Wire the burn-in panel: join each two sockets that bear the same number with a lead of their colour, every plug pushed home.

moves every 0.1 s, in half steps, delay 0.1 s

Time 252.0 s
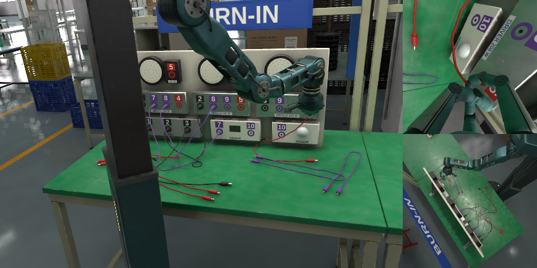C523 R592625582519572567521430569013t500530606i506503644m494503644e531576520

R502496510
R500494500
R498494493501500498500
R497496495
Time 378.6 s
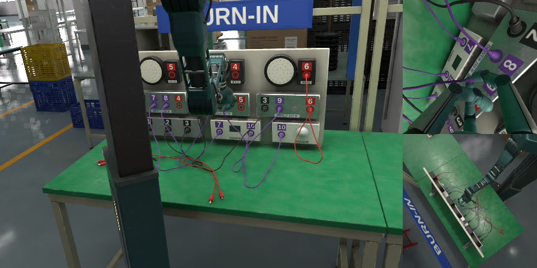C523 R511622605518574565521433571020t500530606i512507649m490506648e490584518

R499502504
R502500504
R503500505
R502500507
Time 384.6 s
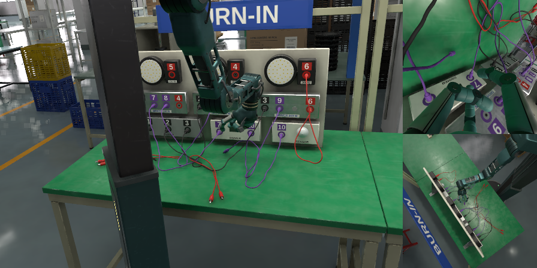C523 R514640593447570547448429547037t500530606i522513652m478513653e501583517

R500510500e500510500
R500526500e500526500
R500536500e500538500
R500534500e500536500
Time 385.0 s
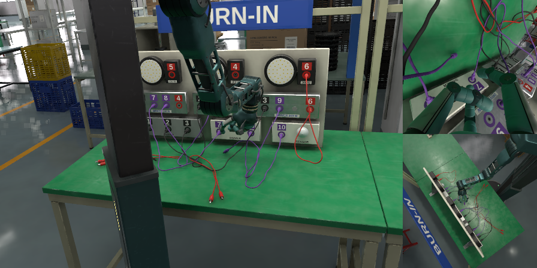C523 R514645593447571547448429547037t500530606i522513652m478513653e501587517

R500522500e500522500
hold
hold
hold
hold
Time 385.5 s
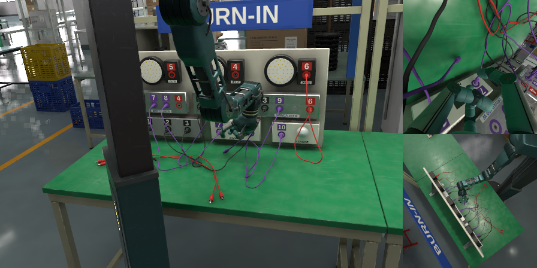C523 R514648593447570547448429547037t500530606i522513652m478513653e501590517

hold
R500516500
R500532500
R500538500
R500534500
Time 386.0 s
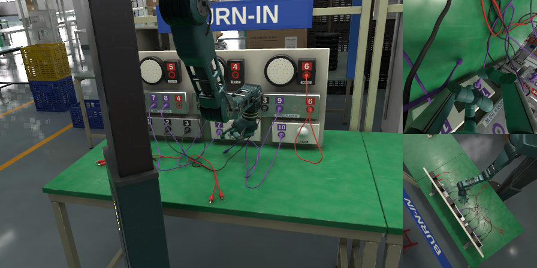C523 R514651593447570547448429547037t500530606i522513652m478513653e501590517

R500524500
R500514500
hold
hold
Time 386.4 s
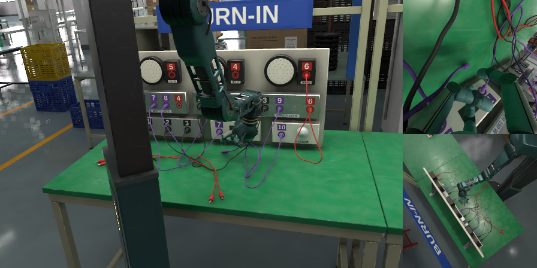C523 R514656593447570547448429547037t500530606i522513652m478513653e502589518

hold
hold
hold
R497504500493502492500
R493508502486506486500
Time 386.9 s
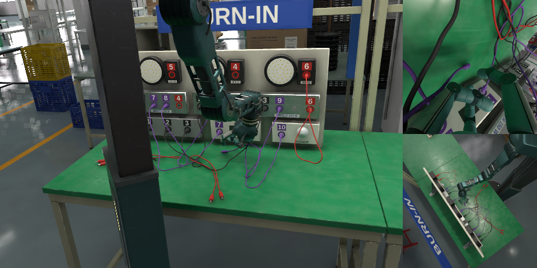C523 R514657593448571547447430548037t500530606i522513652m478513653e501589518

R489512504481510479500
R486514504476512476500
R486516504476510476500
R489520507478508480500
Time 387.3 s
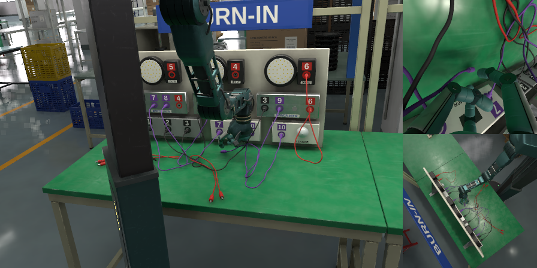C523 R512660593463585538441447561037t500530606i522513652m478513653e497588523

R493526505484506485500
R496528502489504491500
R498522499
R500512500
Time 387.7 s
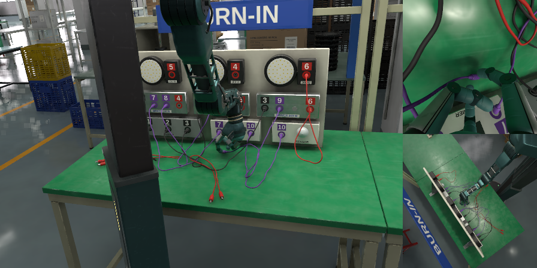C523 R511665593472591531439459568037t500530606i522513652m478513653e496586527

R498508499
hold
R500500500
hold
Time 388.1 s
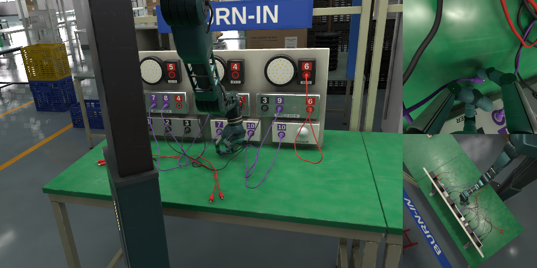C523 R510667594473591530439459568037t500530606i522513652m478513653e497586528

hold
hold
hold
R497502500505502504500
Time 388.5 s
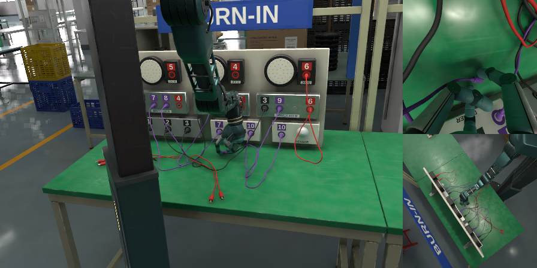C523 R511667594473591530439459568037t500530606i522513652m478513653e497586528

R496504502509504508500
R496504502514504511500
R496504505516504513500
R496504502514504511500
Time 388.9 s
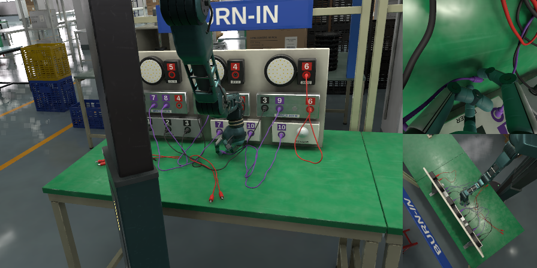C523 R510667594468587538444451566037t500530606i522513652m478513653e497587526

R497502503511502509500
R497502503508502506500
R497502500505502504500
R498502499
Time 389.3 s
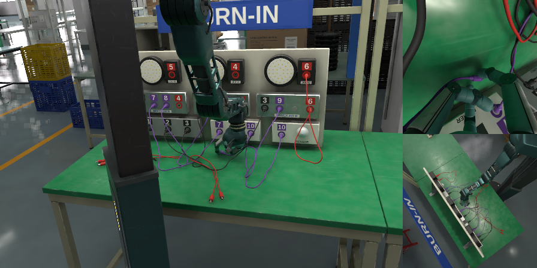C523 R509668595464582544448443564037t500530606i522513652m478513653e498588523

hold
hold
R496500502505502504500
R493502505508504506500
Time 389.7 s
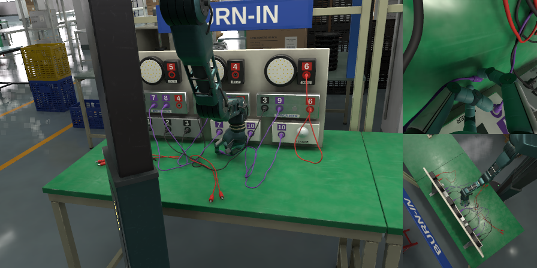C523 R509668595464581545449442563037t500530606i522513652m478513653e497589522

R492502504508504506500
R495502503508502506500
R494502501506502505500
hold
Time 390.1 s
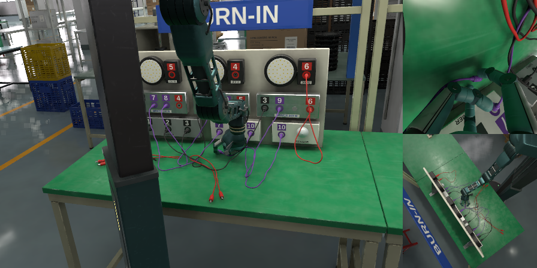C523 R507668596461577551453436561037t500530606i522513652m478513653e497589520

R497500500
hold
hold
hold
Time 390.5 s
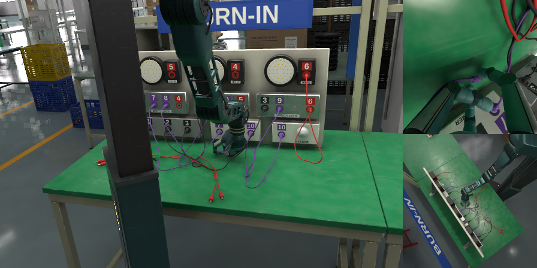C523 R507668596461576551454435561037t500530606i522513652m478513653e497590520

R499498502495500496500
R499498502491500492500
R500496503484500487500
R499496502480500487500
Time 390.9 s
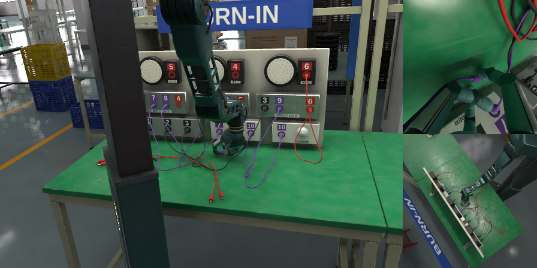C523 R507668596464580548451440564038t500530606i522513652m478513653e497589521

R499496502478500485500
R497496503478500485500
R493498505486504489500
R492498507491508492500
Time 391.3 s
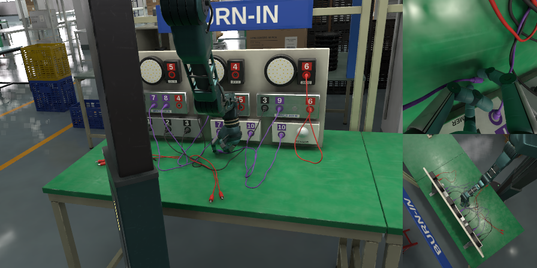C523 R506667597474590535446456572038t500530606i522513652m478513653e495586529

R491500505495508496500
R492500507498508499500
R495500503
R496500502499504502500
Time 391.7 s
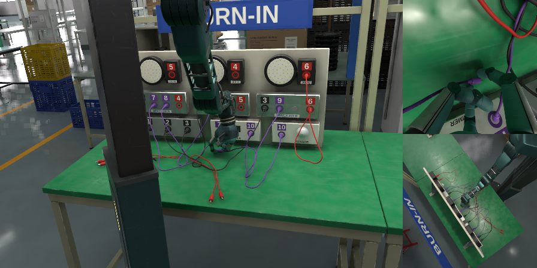C523 R505667598477591534449459576038t500530606i522513652m478513653e494585531

hold
hold
hold
Rm500500499
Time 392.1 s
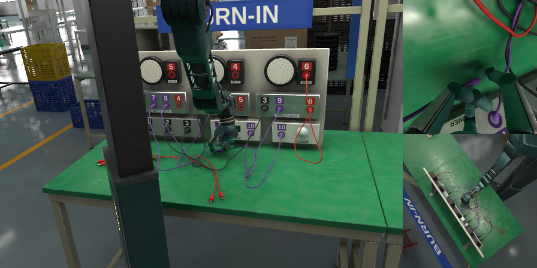C523 R505667598477591534451459577038t500530606i522513652m478513653e494584531

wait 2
Rm500500501
R502498501m500500501
hold
R500498500
hold
